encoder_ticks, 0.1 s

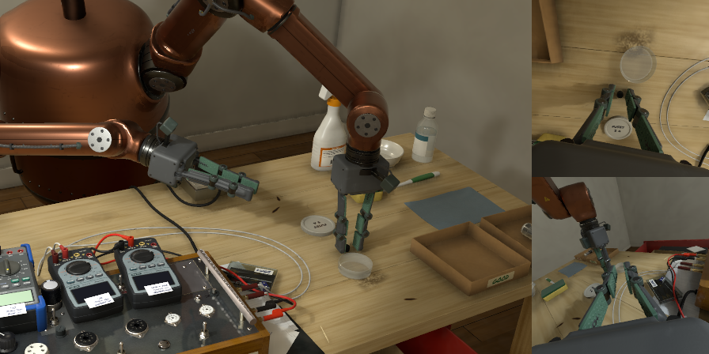R joints 99 0 -64 77 -126 20 23, 435 516 937, 7 98 -17, 100 -7 0, 18. L joints 153 59 116 100 37 51 -62, 371 721 829, 0 0 -100, 58 -82 0, 26. Torso joints 184. Camera 1719 836 1659, -86 -19 -47, -25 97 7
3174,2046,1321,2919,619,2279,2311,18,3784,2718,3370,3188,2464,2623,1338,26,184

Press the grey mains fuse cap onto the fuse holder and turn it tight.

3174,2047,1321,2919,619,2279,2311,18,3782,2721,3374,3188,2465,2618,1337,26,184
